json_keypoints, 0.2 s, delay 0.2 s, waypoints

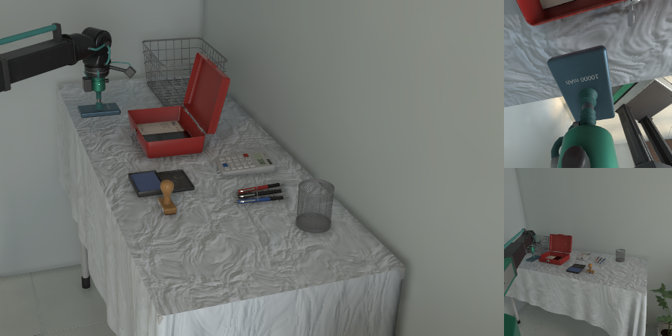R 221 859 88, 0 0 -100, 71 -71 0, 0. Camera 1355 -732 815, -35 84 -43, 92 40 4
{"arm": {"points": [221.8, 859.2, 208.0, 214.4, 866.0, 88.0, 228.5, 851.9, 88.0]}}

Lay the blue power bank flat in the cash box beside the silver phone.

{"arm": {"points": [260.3, 863.6, 232.8, 253.9, 870.6, 112.8, 267.9, 856.3, 112.9]}}
